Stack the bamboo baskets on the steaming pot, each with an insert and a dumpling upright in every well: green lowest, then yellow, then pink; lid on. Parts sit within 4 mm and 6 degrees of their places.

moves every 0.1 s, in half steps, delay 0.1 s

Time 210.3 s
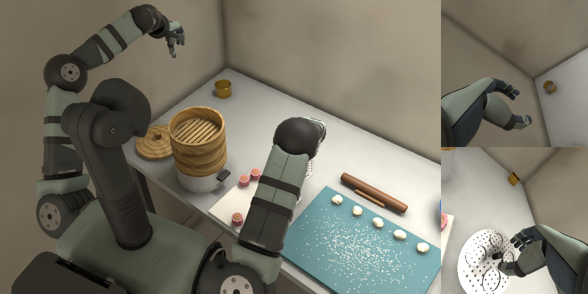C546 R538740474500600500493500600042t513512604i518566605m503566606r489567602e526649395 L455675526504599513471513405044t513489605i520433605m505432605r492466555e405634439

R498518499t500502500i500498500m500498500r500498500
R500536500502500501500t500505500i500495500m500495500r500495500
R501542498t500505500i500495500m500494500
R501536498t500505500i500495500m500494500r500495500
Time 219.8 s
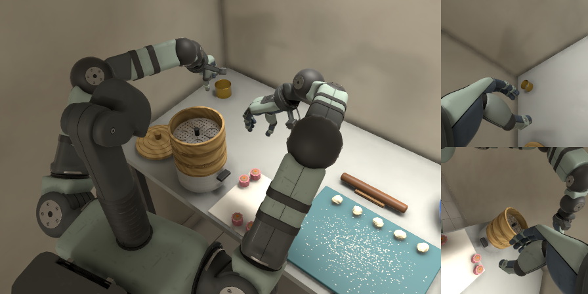C546 R514691448491599504409490541034t513516604i518562606m503563605r489563602e529630374 L480697508502600507480507402044t513489605i520433605m505432605r492466555e419637440

R590494453502494504500 L570560446494492500500
R574500460502494504500 L568562448493492502500
R553504472500496503500 L566562451493492502500
R525502487 L551552459496494502500
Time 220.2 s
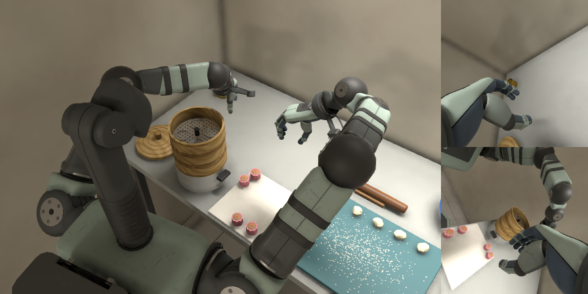C546 R532690439487599506408486537034t513516604i518562606m503563605r489563602e541634367 L496711496500600502486502401044t513489605i520433605m505432605r492466555e434643438

L533538473497496500500
R493496499 L512520486
L498506496
hold
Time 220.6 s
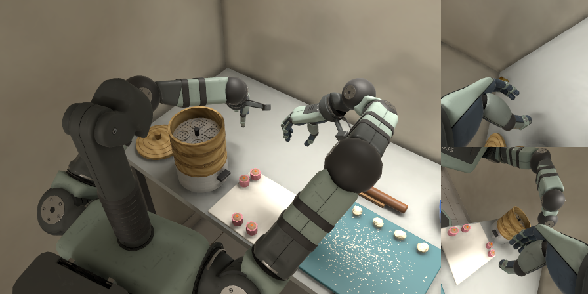C546 R534690438487599505408486537034t513516604i518562606m503563605r489563602e544636366 L502718492499600500489500401044t513489605i520433605m505432605r492466555e443649436

hold
hold
hold
hold
R493498499 L494498500
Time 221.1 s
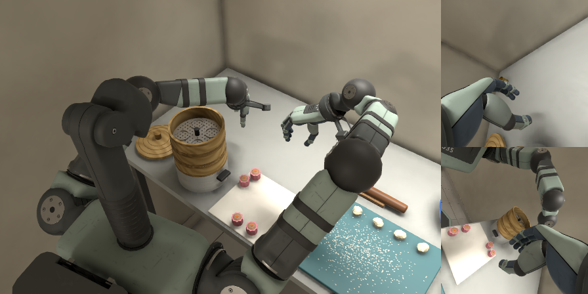C546 R534690438487599505408486537034t513516604i518562606m503563605r489563602e544636366 L502718492499600500489500401044t513489605i520433605m505432605r492466555e443649436

hold
hold
hold
B499499500
B493494500
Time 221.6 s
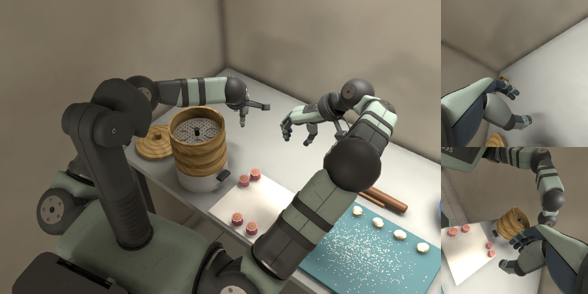C546 R534690438487599505408486537034t513516604i518562606m503563605r489563602e544635366 L502718492499600500489500401044t513489605i520433605m505432605r492466555e443649436

B482485500
B470475499
B462469499
B460467499
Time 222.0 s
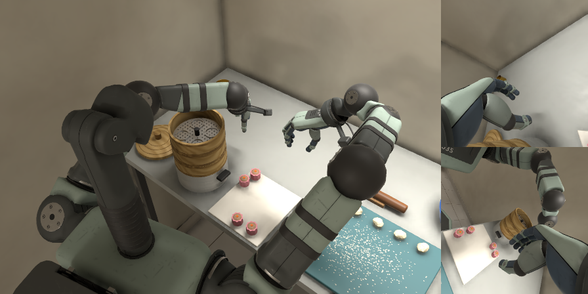C546 R535690431487599504408487537034t513516604i518562606m503563605r489563602e545635357 L504719484500600499489499401044t513489605i520433605m505432605r492466555e444648427

R500500497 B464470499
B472477499
B485487500
hold
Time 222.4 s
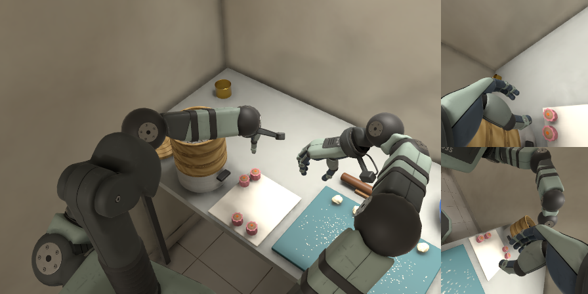C546 R541690408487599506408486537034t513516604i518562606m503563605r489563602e550636337 L509717462499600501488500401044t513489605i520433605m505432605r492466555e449649408

hold
hold
hold
hold
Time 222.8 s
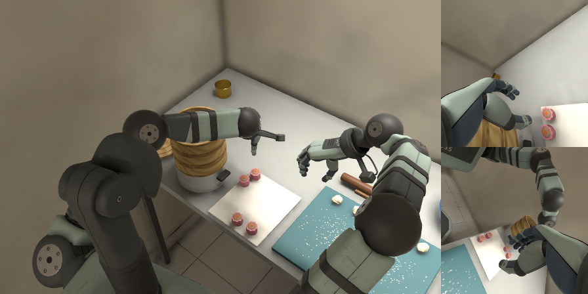C546 R540691410487599505408486537034t513516604i518562606m503563605r489563602e550636336 L509719463500600499489499401044t513489605i520433605m505432605r492466555e450649407

hold
hold
hold
hold
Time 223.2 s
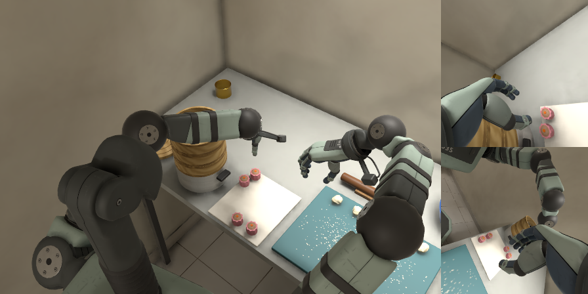C546 R541690408487599505408486537034t513516604i518562606m503563605r489563602e550636336 L509718462499600500488500401044t513489605i520433605m505432605r492466555e450649406

hold
L497524497t500496500i500504500m500503500
L497552497t500497500i500501500m500501500
L496574499t500493499i499503499m500503499r500500499
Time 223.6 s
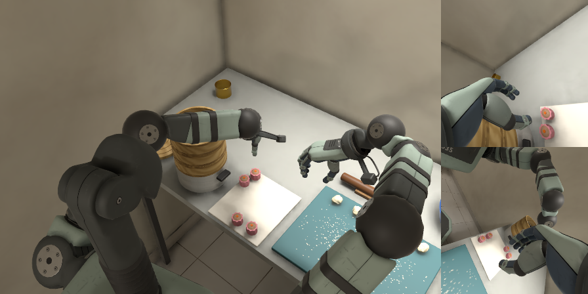C546 R541690408487599505408486537034t513516604i518562606m503563605r489563602e550635336 L509720462499600500488500401043t513489605i520433606m505433605r492466555e450649407

L496580502t500498500i500502500m500502500r500500501
L494584500t500499500m500501500
L496580499501500498500t500495500i500503500m500503500r500500499
L497564497t500499500i500501500m500502500r499500500
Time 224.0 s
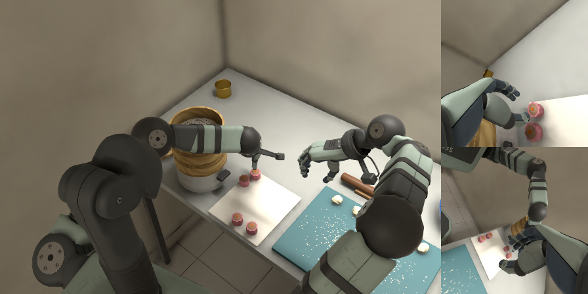C546 R541690408487599505408486537034t513516604i518562606m503563605r489563602e550636336 L509737462499600500488500401036t513485604i520436605m505436605r492466555e452658410

L496546499t500497500i500502500
L498524499t500502500i500499500r500500501
hold
Li500499500
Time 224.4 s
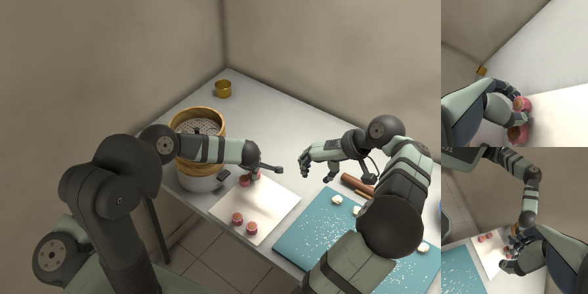C546 R541690408487599505408486537034t513516604i518562606m503563605r489563602e550635336 L509748462500600500489500401032t513482604i520438605m505438605r491466555e453664412

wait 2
L496498499
Lt500497500i500503500m500503500
L497500500t500495500i500505500m500504500
Li500505500m500504500
L497500497t500496500i500505500m500504500
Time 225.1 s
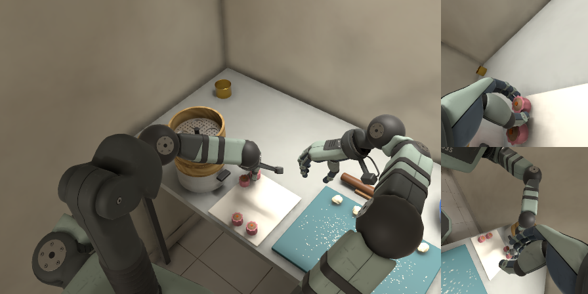C546 R541690408487599505408486537034t513516604i518562606m503563605r489563602e550636336 L509748462500600500489500401030t513482604i520440605m505440605r492466556e453664412

Lt500501500i500500499m500502500
Lt500496499i500502499r500500499
Lt500493498i499503499r500500497
Lm500501499
